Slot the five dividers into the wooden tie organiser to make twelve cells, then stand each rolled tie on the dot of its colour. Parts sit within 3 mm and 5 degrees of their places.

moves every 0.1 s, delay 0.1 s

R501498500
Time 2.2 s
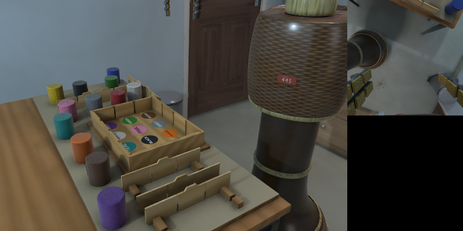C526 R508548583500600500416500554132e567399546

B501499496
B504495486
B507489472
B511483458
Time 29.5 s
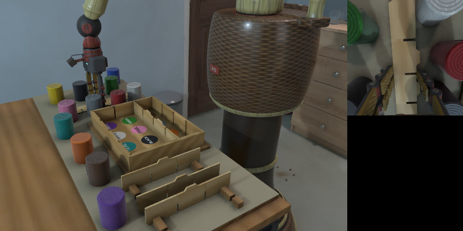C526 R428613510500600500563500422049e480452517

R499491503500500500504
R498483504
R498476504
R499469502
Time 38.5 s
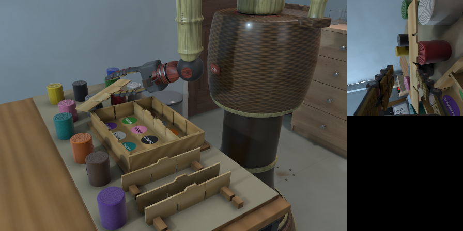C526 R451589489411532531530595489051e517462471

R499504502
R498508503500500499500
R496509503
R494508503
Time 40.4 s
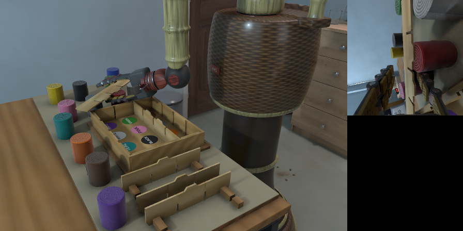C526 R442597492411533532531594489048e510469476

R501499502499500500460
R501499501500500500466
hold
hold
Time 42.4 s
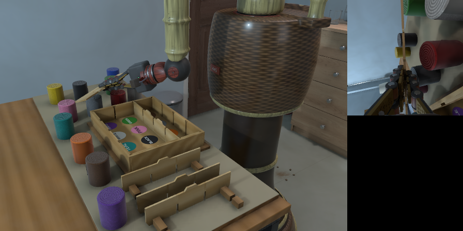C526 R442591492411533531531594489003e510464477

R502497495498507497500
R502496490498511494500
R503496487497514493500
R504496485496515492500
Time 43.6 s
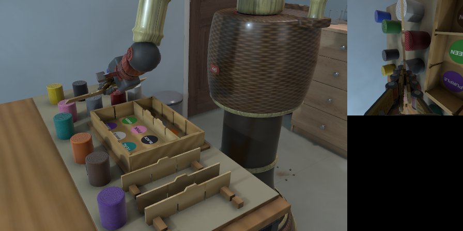C526 R445589477449559562539581456003e511452464

R503495491492515495500
R503496492492515495500
R503496492492516496500
R503496491492516497500
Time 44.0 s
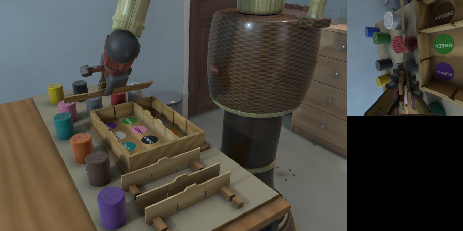C526 R446588473468569565533573439003e508449464

R503496491492515497500
R504497492492515497500
R504496493492516498500
R504496493491516499500
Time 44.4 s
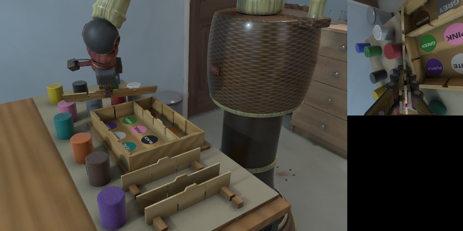C526 R447587468486577562520564426003e504448466

R504496494491515499500
R505497494491515499500
R505496494491515500500
R506496494492516500500
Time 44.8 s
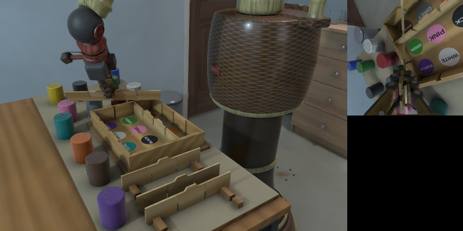C526 R449586465500584554503554416003e502445469

R507497494492516500500
R507498494492516501500
R508497495491515502500
R509497495491515503500
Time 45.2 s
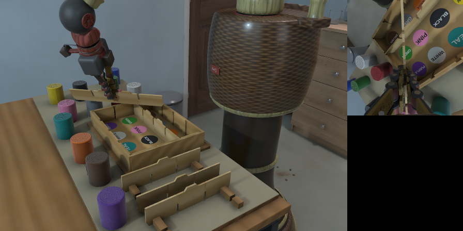C526 R451585462511590542483543412003e500443473

R508497495492515503500
R509497495492515503500
R509497494492515503500
R510497494492516504500
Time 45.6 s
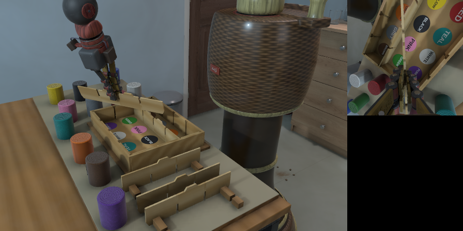C526 R455585459514595528462532413003e501438477

R510498494492516504500
R510497494493515505500
R511498494493515505500
R512498493493515505500
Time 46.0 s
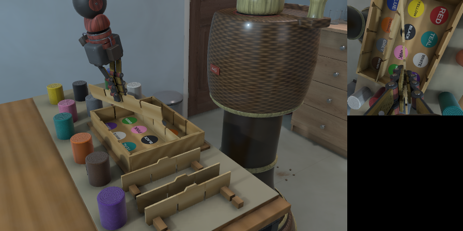C526 R459585456513598514441519421003e504433481

R513498493494515506500
R512498493494515506500
R512499493494515506500
R510503494495512505500
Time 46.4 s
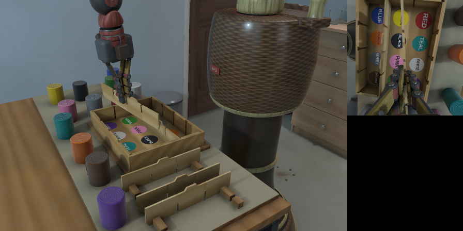C526 R464585453507600503424507435003e509428483

R508508496497509503500
R504510498498505502500
R501509501
hold
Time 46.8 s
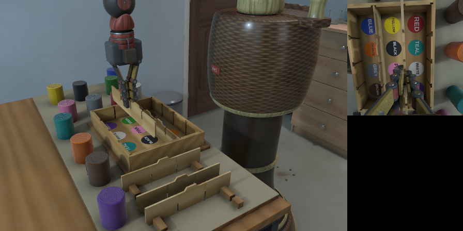C526 R467588451501600497416500446003e511428483

R501499501
hold
R501498501
R500499501
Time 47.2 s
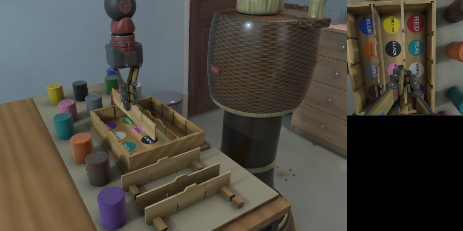C526 R467589451501600497416499446003e510429483

R500502501
R501505501
R501508501
R501510501500499500500
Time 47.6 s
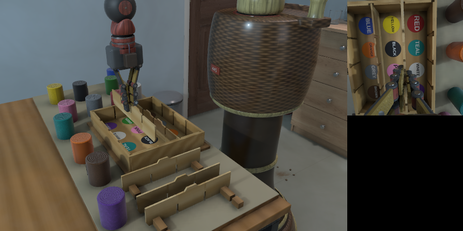C526 R467591451501600497416500446003e510430482

R501511502
R501510502
R501509501
R500507501
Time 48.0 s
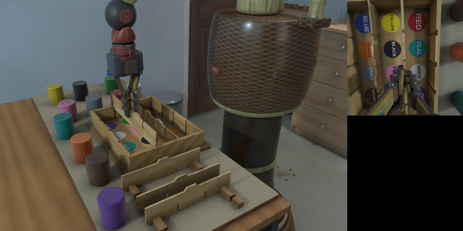C526 R467596451501600497416500446003e508434481

R501504501
hold
hold
hold
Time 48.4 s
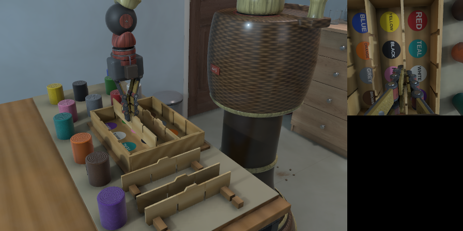C526 R467598451501600497416500446003e507436480

R501502501
R501507501
R500513502
R500515502
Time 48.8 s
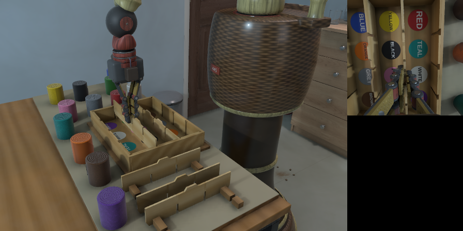C526 R467601450501600497416500446003e506437480

R501512501
R501507501
hold
hold
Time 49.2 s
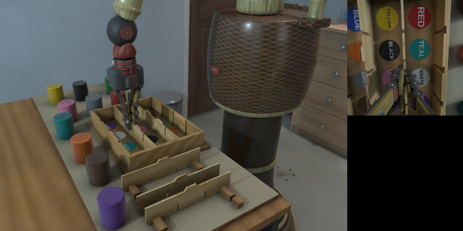C526 R467606451501600497416500446003e505442479

hold
R501499501500500500516
hold
hold
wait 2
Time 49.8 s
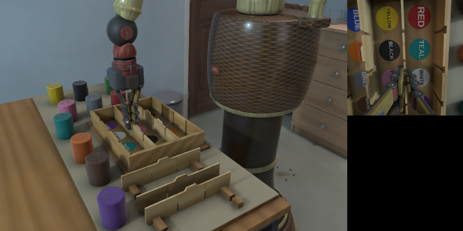C526 R467606451501600497416500446007e504442479

hold
hold
hold
hold
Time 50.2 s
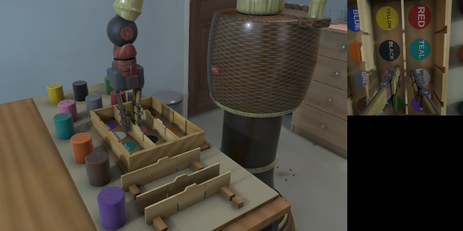C526 R467606451501600497416500446022e505442479

hold
hold
hold
R500492501
R500485501
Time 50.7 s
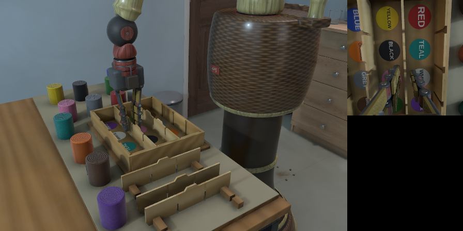C526 R467606451501600497416500446022e505442479

R501473500500501500500
R503464499500503500500
R505461492500508500500
R508466487500513500500
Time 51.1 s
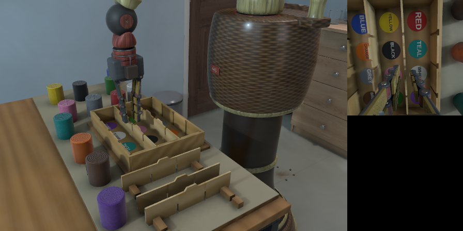C526 R468596450501600497415499447022e508434481

R510476482501516500500
R511485480501518499500
R511493480500519499500
R511496480500520499500
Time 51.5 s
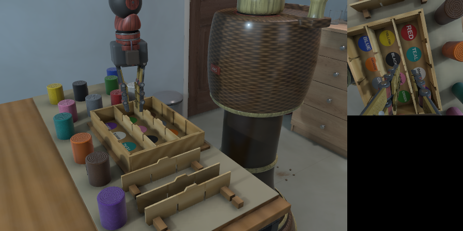C526 R472586443500600498405500467022e514427479

R512498481500520499500
R512498480500519500500
R512499480500519500500
R512499480500519500500
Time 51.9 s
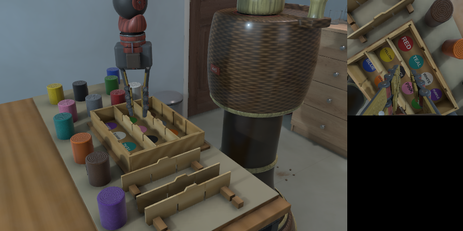C526 R476585434500600498400500495022e518427474

R512499480500519499500
R511499480499519499500
R511499480499519500500
R512499481500519500500
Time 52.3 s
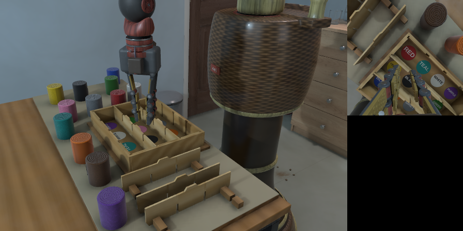C526 R481586425500600499403501523022e520428468

R512499480500519500500
R512499480500520499500
R512500480500520499500
R511500480500519500500
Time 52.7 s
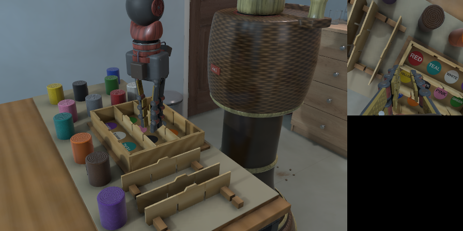C526 R486586416500600499413501550022e524430463

R511500481500519500500
R512501480499519500500
R512503481499518500500
R511505482500517500500
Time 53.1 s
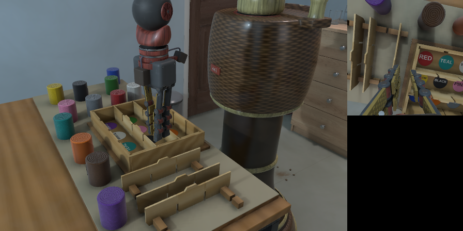C526 R491587407500600499431501572022e527432458

R508506487500513500500
R504506493500508500500
R502503499
hold
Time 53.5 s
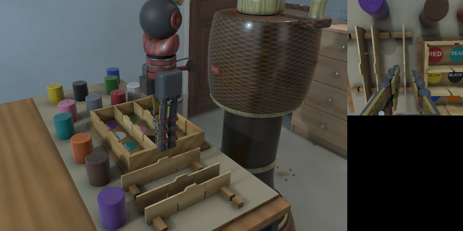C526 R495590401500600500446500584022e528435454

R501498501499500500500
hold
R500499501
R500503501
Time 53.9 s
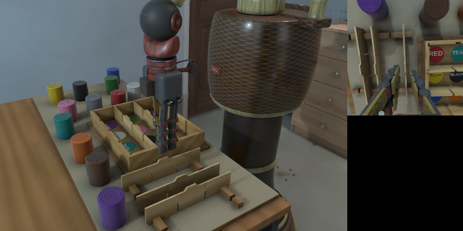C526 R495591401500600499446501584022e528436454

R500509501
R501521501
R501531502
R501536502
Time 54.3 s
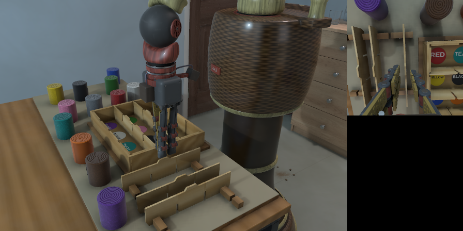C526 R495595401500600499446501584022e527439452

R500534501
R501525501500500501500
R501514502
R501504501
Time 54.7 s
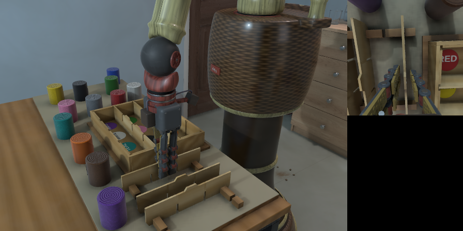C526 R495610401500600500446500584022e524451448

R501500502
hold
hold
R500498501500500500478
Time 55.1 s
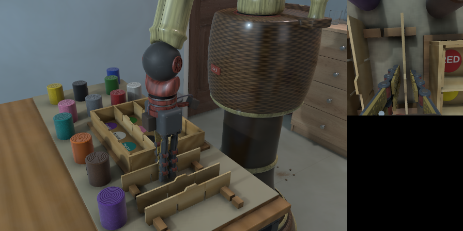C526 R495612401499600500446500584022e524452448

hold
hold
hold
hold
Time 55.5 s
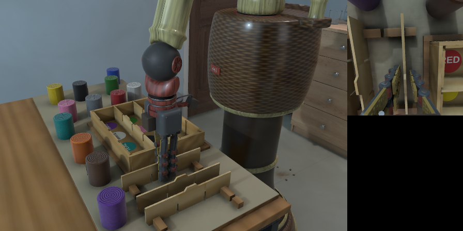C526 R495612401499600500446500584017e524452448

hold
hold
hold
hold
